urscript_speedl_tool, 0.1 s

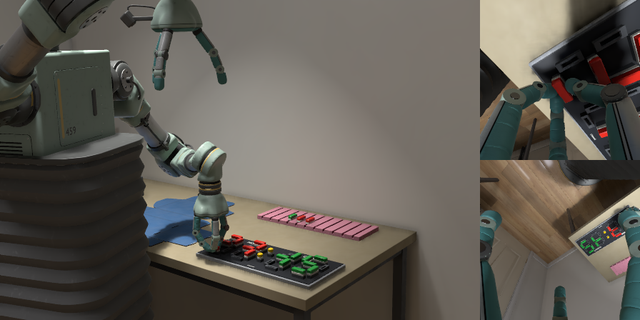R -118 83 1158, 0 100 0, 35 0 94, 142, tips 0 -82 147, 71 41 147, -71 41 147. L -91 555 1525, 0 100 0, 67 0 74, 8, tips 0 16 145, 6 -9 144, -6 -8 144. Base. Camera 590, -1 21 98, 100 3 0

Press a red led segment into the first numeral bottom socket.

speedl(in_tool([0.000, 0.000, 0.000, 0.00, 0.00, 0.00]), a=5) # right
rq_move(0) # right
set_thumb([0.000, 0.000, 0.000]) # right
set_index([0.000, 0.000, 0.000]) # right
set_middle([0.000, 0.000, 0.000]) # right
speedl(in_tool([-0.003, 0.001, -0.053, 0.00, 0.00, 0.00]), a=5) # left
rq_move(236) # left
set_thumb([0.000, 0.013, -0.001]) # left
set_index([0.013, -0.010, 0.000]) # left
set_middle([-0.013, -0.009, -0.001]) # left
set_base([0.000, 0.000, 0.00])
